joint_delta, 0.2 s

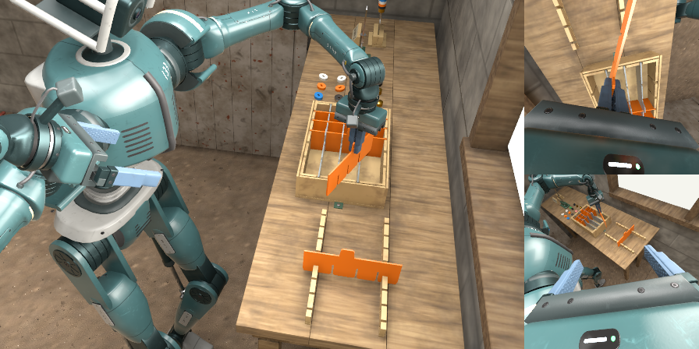R joints 57 78 8 123 -45 90 -2, 273 -244 541, 36 73 -58, 90 -43 1, 110. L joints 96 62 -100 100 -87 85 -63, 460 327 205, 0 -1 -100, -98 19 0, 3. Torso joints 450. Base. Camera 694 -680 1031, -32 67 -67, 90 44 0

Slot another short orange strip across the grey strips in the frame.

R505502495499501499499500 L508528493504497507236497 B500500500
